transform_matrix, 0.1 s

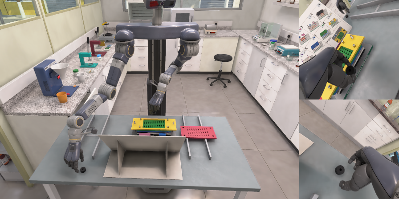R 642 -412 43, -1 0 -100, 100 0 -1, 38, tips 15 8 124, 15 78 125, 6 44 74, -10 40 66, -21 39 60. L 243 -23 116, 0 -1 -100, -84 55 0, 13, tips 15 -27 124, 16 -66 125, 7 -45 63, -10 -43 56, -22 -42 51. Base. Camera 1283 -4 854, -85 -4 -52, -3 100 -2
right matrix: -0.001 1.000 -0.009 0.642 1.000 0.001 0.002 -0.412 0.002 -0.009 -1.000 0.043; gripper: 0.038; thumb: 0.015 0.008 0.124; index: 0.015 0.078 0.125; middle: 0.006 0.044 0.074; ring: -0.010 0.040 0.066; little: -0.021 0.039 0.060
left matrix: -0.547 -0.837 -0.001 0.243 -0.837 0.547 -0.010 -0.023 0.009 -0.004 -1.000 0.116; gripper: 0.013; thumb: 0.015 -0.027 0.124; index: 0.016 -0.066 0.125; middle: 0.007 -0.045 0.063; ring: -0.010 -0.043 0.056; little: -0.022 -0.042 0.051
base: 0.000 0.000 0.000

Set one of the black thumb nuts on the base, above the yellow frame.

right gripper: 0.028; thumb: 0.015 0.016 0.124; index: 0.015 0.074 0.125; middle: 0.006 0.043 0.074; ring: -0.010 0.040 0.067; little: -0.021 0.039 0.059
left matrix: -0.490 -0.871 0.005 0.274 -0.871 0.490 -0.005 0.015 0.002 -0.007 -1.000 0.127; gripper: 0.000; thumb: 0.016 -0.037 0.121; index: 0.016 -0.057 0.122; middle: 0.007 -0.044 0.063
